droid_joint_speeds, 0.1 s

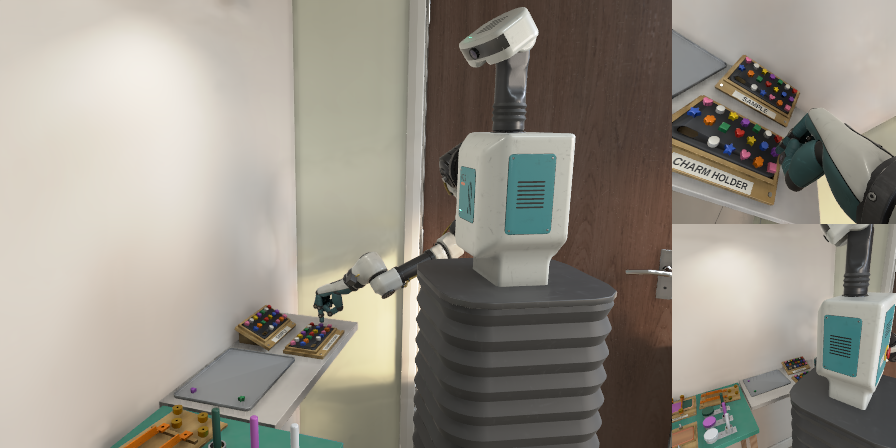R joints -35 44 106 -11 -35 75, 331 -451 867, 21 -2 -98, 86 -48 20, 0, tips 21 44 80, 18 48 125, 6 44 75, -10 40 66, -22 39 59. Torso joints 453. Base. Camera 451 1013 1445, -11 -98 -19, -99 11 0

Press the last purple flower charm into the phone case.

[0.06, -0.11, -0.10, -0.02, 0.07, -0.09, 1.00, 0.000, 0.000, 0.000, 0.000, 0.000, 0.000, 0.000, 0.000, 0.000, 0.000, 0.000, 0.000, 0.000, 0.000, 0.000, 0.000, 0.000, 0.000, 0.00]
